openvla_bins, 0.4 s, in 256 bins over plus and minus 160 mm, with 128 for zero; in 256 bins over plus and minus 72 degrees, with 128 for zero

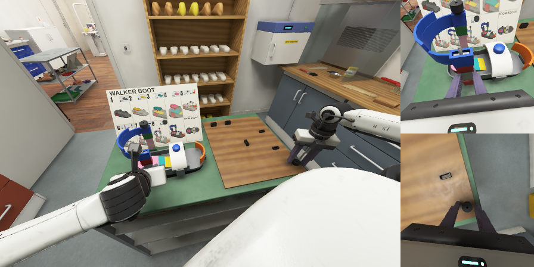R 435 126 603, 0 74 67, 97 15 -18, 47. L -185 130 497, -18 6 98, 97 -17 19, 27. Base. Head -35 42. Camera 523, 0 -75 -67

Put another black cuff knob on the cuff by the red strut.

128 128 128 128 128 128 40 128 128 128 128 128 128 0 128 128 128 128 128
